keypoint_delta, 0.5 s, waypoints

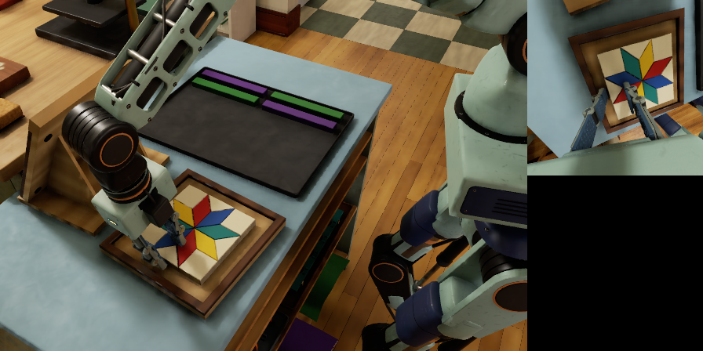R -159 638 489, 12 98 17, 55 -21 81, 38. Base. Camera 689, 0 70 72, 100 0 0

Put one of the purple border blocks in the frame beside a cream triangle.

R502500503503499504498501496
